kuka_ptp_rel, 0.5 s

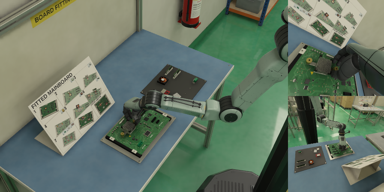R joints -5 18 85 -26 -75 45, 684 -15 54, 0 0 -100, 78 -63 0, 26, tips 18 32 149, 31 78 150, 8 78 150, -13 48 79. Torso joints 766. Camera 454 1085 1387, 11 -69 -72, -99 -16 1

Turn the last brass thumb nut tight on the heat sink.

PTP_REL {A1 2.02, A2 -4.18, A3 5.98, A4 1.06, A5 -0.72, A6 -2.60}
GRIP(23.6)
SET_thumb({thumb_x -1.2, thumb_y 0.3, thumb_z 0.2})
